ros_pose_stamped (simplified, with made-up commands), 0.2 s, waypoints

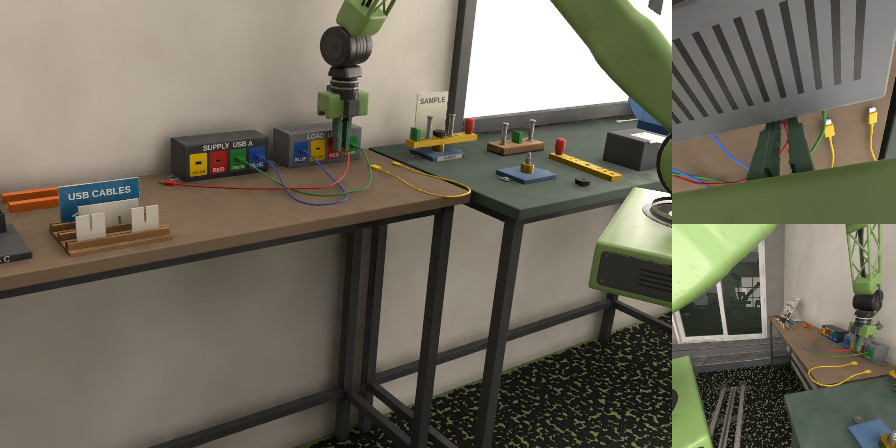R 820 -123 32, 0 0 -100, -45 -89 0, 11. Base. Camera 24 1379 490, 44 -83 -35, -87 -49 5
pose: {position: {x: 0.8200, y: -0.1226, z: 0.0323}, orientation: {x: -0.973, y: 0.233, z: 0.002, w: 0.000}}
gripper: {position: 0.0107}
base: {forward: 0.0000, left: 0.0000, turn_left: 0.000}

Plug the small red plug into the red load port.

pose: {position: {x: 0.8263, y: -0.1256, z: 0.0324}, orientation: {x: -0.973, y: 0.233, z: 0.001, w: 0.000}}
gripper: {position: 0.0004}
base: {forward: 0.0001, left: 0.0000, turn_left: 0.000}
